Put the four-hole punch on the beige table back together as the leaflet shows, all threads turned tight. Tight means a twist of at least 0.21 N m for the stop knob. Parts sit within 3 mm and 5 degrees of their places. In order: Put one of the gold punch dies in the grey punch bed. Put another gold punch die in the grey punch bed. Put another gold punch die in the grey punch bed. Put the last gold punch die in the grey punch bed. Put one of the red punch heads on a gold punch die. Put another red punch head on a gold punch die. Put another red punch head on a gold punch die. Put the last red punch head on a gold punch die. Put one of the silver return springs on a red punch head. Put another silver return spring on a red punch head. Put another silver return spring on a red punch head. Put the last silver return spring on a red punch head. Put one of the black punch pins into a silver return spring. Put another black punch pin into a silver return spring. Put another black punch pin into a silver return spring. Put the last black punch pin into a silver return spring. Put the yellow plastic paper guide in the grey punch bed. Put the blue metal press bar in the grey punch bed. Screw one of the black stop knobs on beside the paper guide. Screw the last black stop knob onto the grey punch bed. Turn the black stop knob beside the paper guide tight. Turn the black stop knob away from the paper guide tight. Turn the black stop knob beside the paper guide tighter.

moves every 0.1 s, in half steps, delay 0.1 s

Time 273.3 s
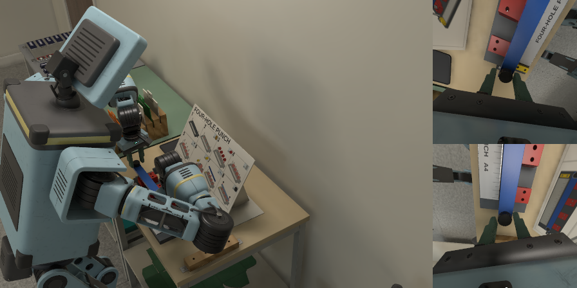C536 R455794549500600499561500579037e490742481 L414794620499600502422501438034e384699677

R499498502498492499500 L499500502498492499500
R500498500500454500500 L499500502500454500500
R502500501499412502500e507478504 L500500500500412500500
R500500500499394502500 L500500500500392500500
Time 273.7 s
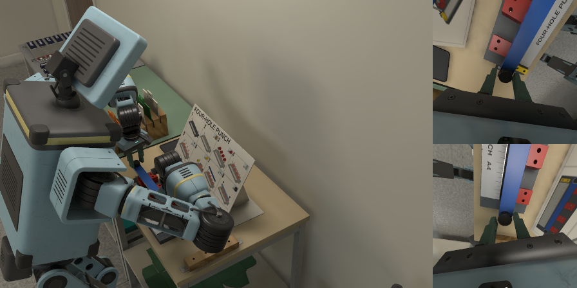C536 R455794549500600499556501583034e490741481 L413794620500600501426501433034e383700678

R500500500500390500500 L500500500500390500500
R498500499500390500500e508480505 L500500500500390500500
R500500500499390502500 L500500500502390501500
R500500500499390502500 L500500500502390501500e494516506
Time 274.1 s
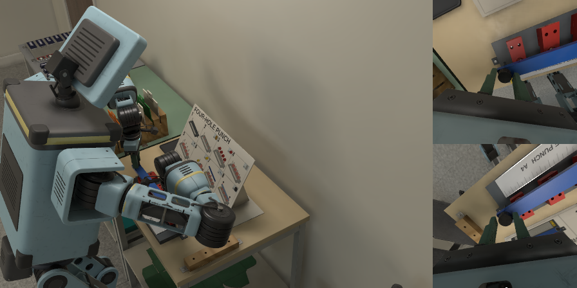C536 R455794549501600499471501596034e492736482 L413794620500600501505501400034e380705680

R502500501500390500500 L502498501501390498500
R500500500500388500500e506478506 L500500500501390498500
R499500502499388502500 L499502502500388500500
R500498500499390502500 L499500502500388500500
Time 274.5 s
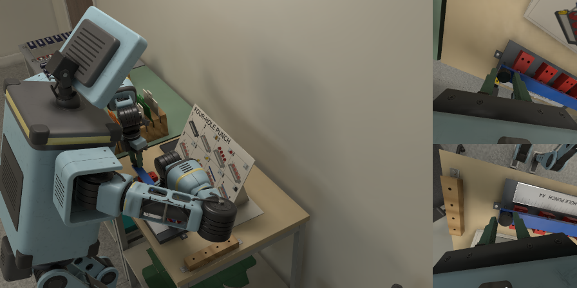C536 R455794549500600499410501544034e493732483 L413794620500600502577501436034e379709681

R500500500499390502500e504478505 L500500500500388500500e493516503
R500500500500388500500 L500500500500390500500
R500500500500388500500 L500500500500390500500
R500500500500390500500 L500502500500390500500
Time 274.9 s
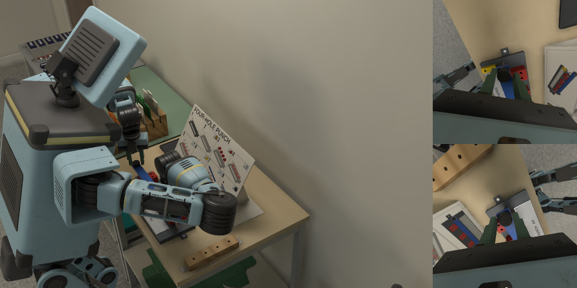C536 R455794549500600499404500474034e494728485 L413794620500600501600500503034e377713682

R500500500499390502500e505478508 L500500500502388501500e496516502
R500500500499390502500 L500500500502390501500
R500500500500390500500 L500500500500390500500
R500500500500388500500e503478507 L499500502500388500500e491518504
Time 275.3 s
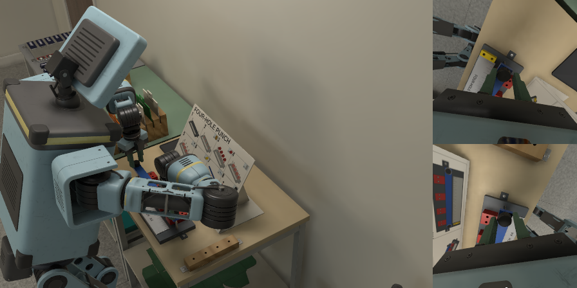C536 R455794549500600499463499407034e495724486 L413794620499600502558499582034e375718682

R500498500500388500500 L499500502500388500500
R500500500499390502500 L500500500501390498500
R500500500499390502500 L500500500501390498500e493518500
R500500500500390500500 L500500500500390500500
